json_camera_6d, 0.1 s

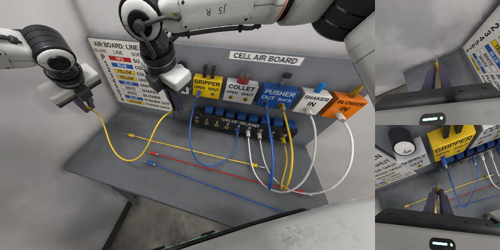R -33 -60 430, 14 45 88, 72 57 -40, 13. L -369 -67 473, -40 31 86, 53 -69 49, 13. Base. Head -13 47. Camera 485, 0 -68 -73
{"right": {"position": [-0.033, -0.060, 0.430], "rotation": [0.684, -0.688, 0.243, 0.716, 0.571, -0.403], "gripper": 0.013}, "left": {"position": [-0.369, -0.067, 0.473], "rotation": [-0.751, -0.651, -0.110, 0.529, -0.693, 0.490], "gripper": 0.013}, "base": [0.000, 0.000, 0.000], "head": [-0.231, 0.822]}

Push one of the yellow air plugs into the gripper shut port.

{"right": {"position": [-0.030, -0.081, 0.408], "rotation": [0.584, -0.750, 0.309, 0.805, 0.489, -0.335], "gripper": 0.000}, "left": {"position": [-0.344, -0.064, 0.488], "rotation": [-0.736, -0.671, -0.086, 0.588, -0.698, 0.409], "gripper": 0.000}, "base": [0.000, 0.000, 0.000], "head": [-0.231, 0.822]}
